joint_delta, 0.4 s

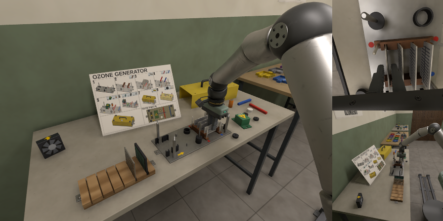R joints 24 39 -1 90 1 51 65, 562 -237 53, 0 0 -100, 100 0 0, 13. Torso joints 474. Base. Camera 137 275 511, 73 -46 -51, -53 -84 -1

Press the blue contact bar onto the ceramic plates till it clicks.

R495459494477503563506520 B500500500
